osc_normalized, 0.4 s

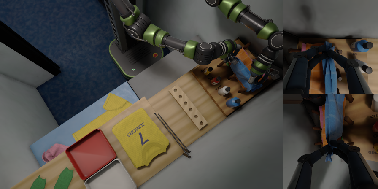R 655 172 482, 32 55 -77, 4 -82 -57, 0, tips 0 -8 142, 12 6 146, -12 8 144. L 824 185 465, 47 3 -88, -6 -100 -7, 0, tips 0 0 143, 12 -20 145, -12 -15 145. Base. Camera 700 -405 1376, -16 10 -98, 57 82 0

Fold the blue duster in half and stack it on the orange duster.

[-0.002, 0.078, -0.067, -0.006, 0.010, -0.006, 1.00, 0.000, 0.000, 0.000, 0.000, 0.000, 0.000, 0.000, 0.000, 0.000, -0.003, 0.064, -0.068, 0.034, 0.000, 0.003, 0.99, 0.000, 0.000, 0.000, 0.000, 0.000, 0.000, 0.000, 0.000, 0.000, 0.000, 0.000, 0.000]
